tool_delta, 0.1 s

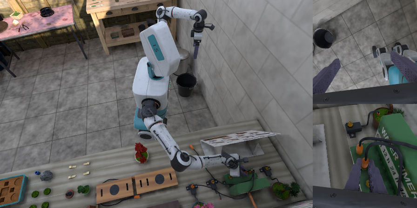R 505 1196 256, 64 76 -13, -21 1 -98, 17. L 236 831 1027, 0 100 0, -12 0 -99, 128. Base. Camera 1273, -5 83 56, 100 6 0

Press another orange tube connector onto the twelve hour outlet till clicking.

R494501507500500500483
